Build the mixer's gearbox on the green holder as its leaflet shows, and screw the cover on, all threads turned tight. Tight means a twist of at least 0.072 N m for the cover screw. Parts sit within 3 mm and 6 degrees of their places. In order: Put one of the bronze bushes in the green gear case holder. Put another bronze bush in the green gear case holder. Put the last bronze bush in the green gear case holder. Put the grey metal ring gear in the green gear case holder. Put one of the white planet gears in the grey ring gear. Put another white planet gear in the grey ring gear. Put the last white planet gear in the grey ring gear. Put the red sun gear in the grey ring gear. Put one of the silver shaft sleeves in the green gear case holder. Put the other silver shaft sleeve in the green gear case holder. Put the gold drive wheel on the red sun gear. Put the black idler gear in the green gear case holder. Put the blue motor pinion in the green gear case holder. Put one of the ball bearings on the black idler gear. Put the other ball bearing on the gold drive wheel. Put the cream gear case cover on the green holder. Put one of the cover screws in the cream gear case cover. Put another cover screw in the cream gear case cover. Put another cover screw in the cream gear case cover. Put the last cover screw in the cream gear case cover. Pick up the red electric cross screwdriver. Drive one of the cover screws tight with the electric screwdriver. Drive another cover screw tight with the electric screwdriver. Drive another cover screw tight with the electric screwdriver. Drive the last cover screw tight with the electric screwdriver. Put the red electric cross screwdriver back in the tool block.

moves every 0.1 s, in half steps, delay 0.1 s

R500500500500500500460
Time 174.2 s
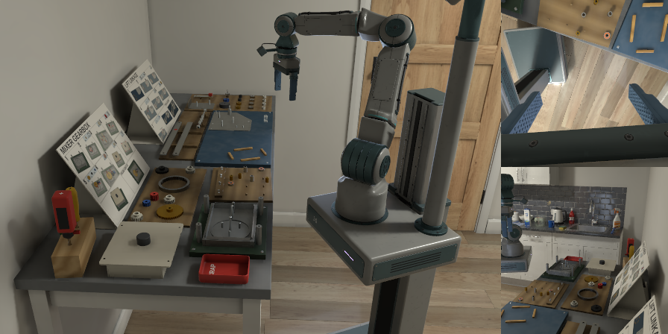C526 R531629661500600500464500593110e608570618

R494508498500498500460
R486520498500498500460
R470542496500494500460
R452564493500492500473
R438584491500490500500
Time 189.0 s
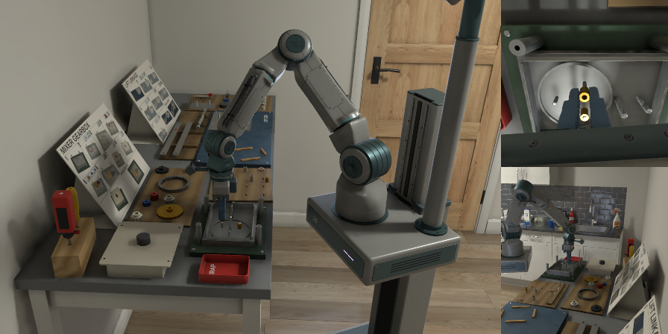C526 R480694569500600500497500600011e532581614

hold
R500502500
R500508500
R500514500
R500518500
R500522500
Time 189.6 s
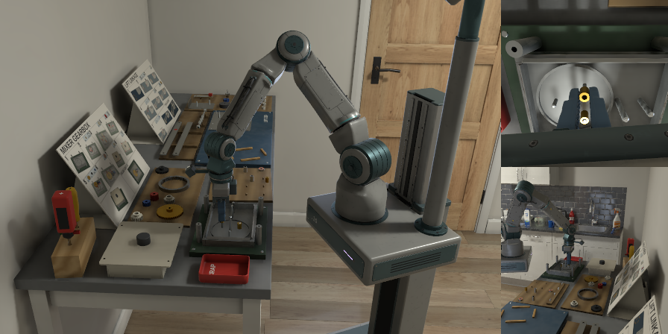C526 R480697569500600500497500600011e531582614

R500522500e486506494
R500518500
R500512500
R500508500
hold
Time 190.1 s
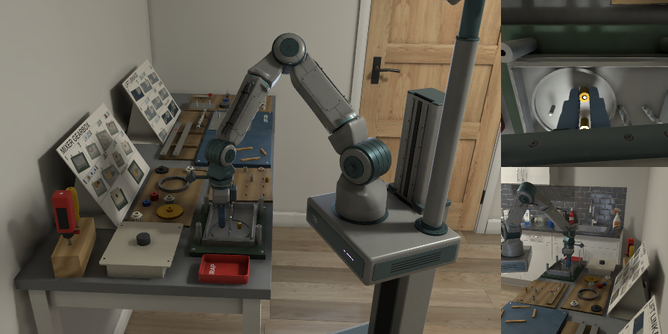C526 R480701569500600500497500600011e528583613

hold
R500500500500500500510
R500500500500500500507
hold
hold
R500498500
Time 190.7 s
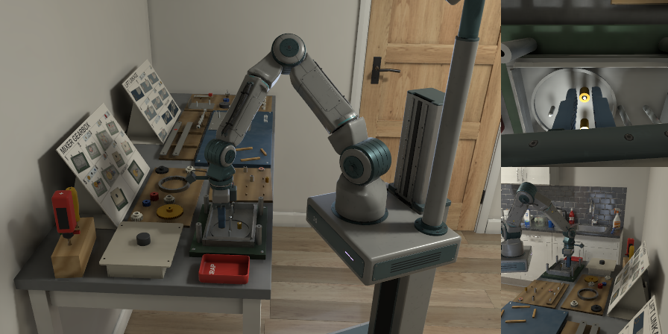C526 R480701569500600500497500600018e528583613

R500484500
R500468502
R504448508
R510440520500500500509
R523454550500502500500
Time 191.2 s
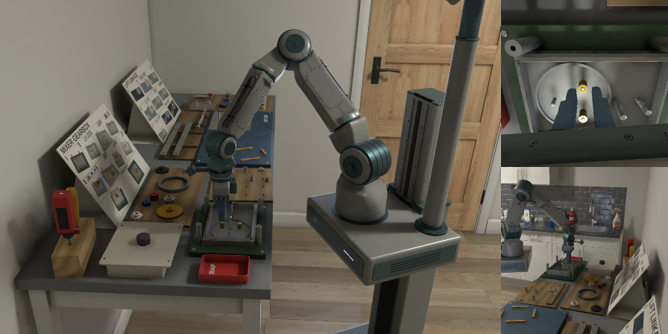C526 R481692570500600500497500600023e535579614

R535478578500504500500
R545496599
R547500605500504500500
R549504607500506500500
R549506609500506498500
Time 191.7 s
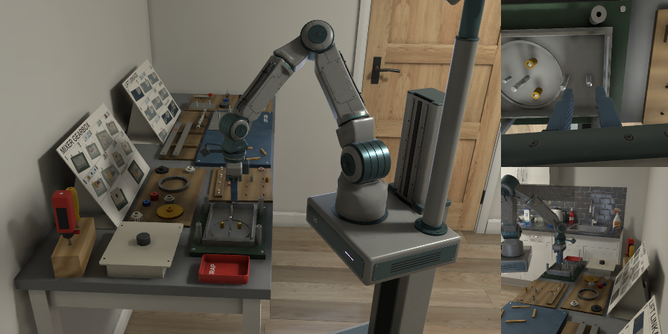C526 R490689591500600500500500600027e550575621

R547508609500506498500
R547508609
R549510607500504500500
R549510609502506500500
R549508609502506500500
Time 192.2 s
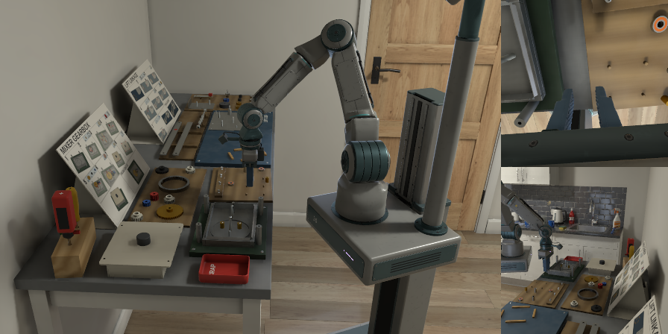C526 R503691619500600499505501600027e568576630

R547508607
R545508603500504500500
R543508599500506500500
R537510582
R527514562
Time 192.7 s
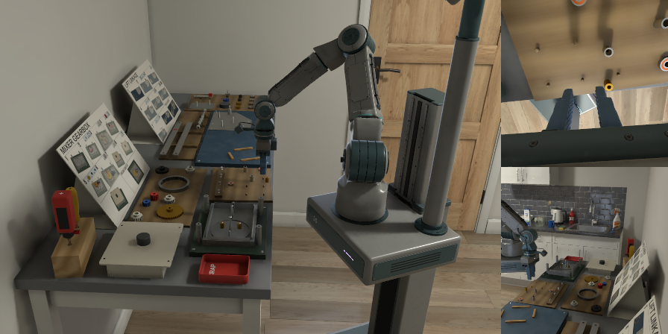C526 R514693645500600499509501600027e583581637

R516518536502502500500
R508518518
hold
hold
R500500500
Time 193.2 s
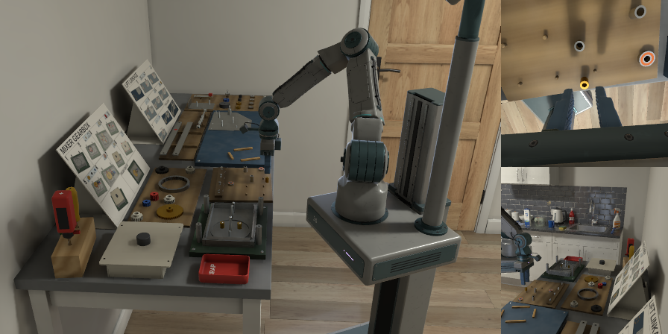C526 R517697652500600500510500599027e586584640

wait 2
R498510500
R498522500
R498534500
R500538500
R500530498e486512510
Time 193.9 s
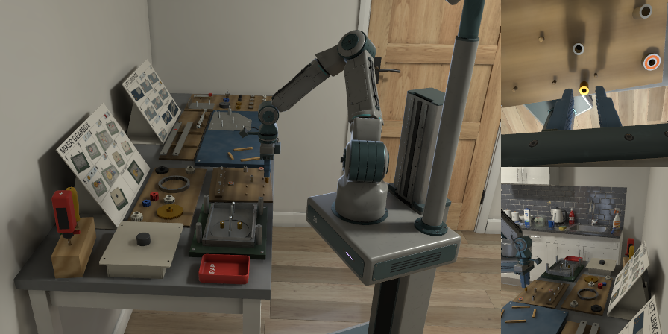C526 R517703652500600500510500599027e583587643

R500520500e490506504
R500508500e494502502
Re498502502
hold
R500500500500500500473
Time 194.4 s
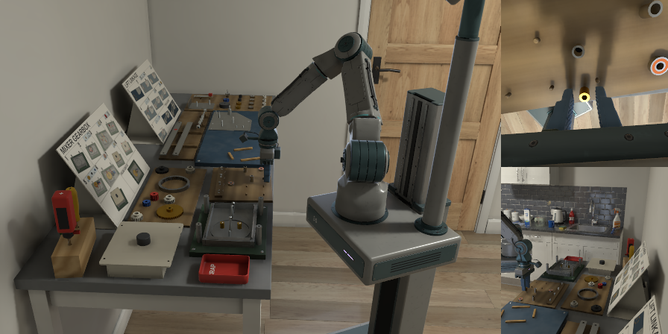C526 R517705652500600500510500599027e582588643

hold
hold
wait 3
R498488496
R496476488500496500500
R488468460500490500500
